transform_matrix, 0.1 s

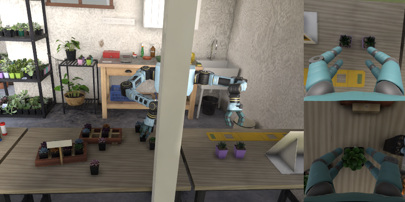R 524 -159 54, 8 -31 -95, -97 -25 1, 53, tips 19 -35 131, 19 35 131, -19 35 131, -19 -34 131. L 533 418 211, 36 9 -93, 26 -97 1, 57, tips 19 37 131, 19 -37 131, -19 -37 131, -19 37 131. Base. Camera 1893 62 886, -91 -12 -39, -15 99 5
right matrix: 0.242 -0.967 0.077 0.524 -0.915 -0.254 -0.314 -0.159 0.323 0.005 -0.946 0.054; gripper: 0.053; thumb: 0.019 -0.035 0.131; index: 0.019 0.035 0.131; middle: -0.019 0.035 0.131; ring: -0.019 -0.034 0.131
left matrix: 0.895 0.259 0.364 0.533 0.243 -0.966 0.090 0.418 0.375 0.008 -0.927 0.211; gripper: 0.057; thumb: 0.019 0.037 0.131; index: 0.019 -0.037 0.131; middle: -0.019 -0.037 0.131; ring: -0.019 0.037 0.131
base: 0.000 0.000 0.000

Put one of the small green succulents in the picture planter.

right matrix: 0.242 -0.967 0.078 0.524 -0.915 -0.254 -0.313 -0.160 0.323 0.004 -0.946 0.054; gripper: 0.047; thumb: 0.019 -0.030 0.131; index: 0.019 0.030 0.131; middle: -0.019 0.030 0.131; ring: -0.019 -0.029 0.131
left matrix: 0.895 0.259 0.364 0.533 0.244 -0.966 0.089 0.418 0.375 0.009 -0.927 0.211; gripper: 0.058; thumb: 0.019 0.038 0.131; middle: -0.019 -0.038 0.131
